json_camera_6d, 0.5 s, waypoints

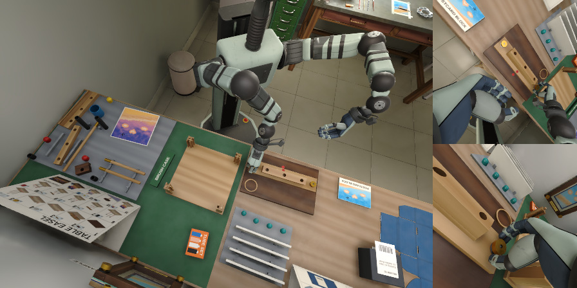R 175 102 970, -4 42 91, -37 84 -40, 33, tips 13 16 104, 20 62 105, 6 62 105, -8 34 56. L 424 -49 829, -97 11 21, -23 -67 -70, 20, tips 12 -23 105, 18 -55 105, 3 -55 105, -10 -56 102. Base. Camera 962, 3 -42 -91
{"right": {"position": [0.175, 0.102, 0.970], "rotation": [0.927, 0.353, -0.123, -0.372, 0.839, -0.398], "gripper": 0.033, "thumb": [0.013, 0.016, 0.104], "index": [0.020, 0.062, 0.105], "middle": [0.006, 0.062, 0.105], "ring": [-0.008, 0.034, 0.056]}, "left": {"position": [0.424, -0.049, 0.829], "rotation": [-0.063, 0.730, -0.680, -0.233, -0.674, -0.701], "gripper": 0.020, "thumb": [0.012, -0.023, 0.105], "index": [0.018, -0.055, 0.105], "middle": [0.003, -0.055, 0.105], "ring": [-0.010, -0.056, 0.102]}, "base": [0.000, 0.000, 0.000]}

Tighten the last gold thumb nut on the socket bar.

{"right": {"position": [0.177, 0.103, 0.971], "rotation": [0.812, -0.519, 0.267, 0.583, 0.746, -0.323], "gripper": 0.025, "thumb": [0.013, 0.022, 0.104], "index": [0.020, 0.057, 0.105], "middle": [0.005, 0.056, 0.105], "ring": [-0.008, 0.034, 0.055]}, "left": {"position": [0.423, -0.049, 0.829], "rotation": [-0.063, 0.730, -0.680, -0.234, -0.674, -0.701], "gripper": 0.019, "thumb": [0.012, -0.023, 0.105], "index": [0.018, -0.056, 0.105], "middle": [0.003, -0.055, 0.105], "ring": [-0.010, -0.056, 0.102]}, "base": [0.000, 0.000, 0.000]}
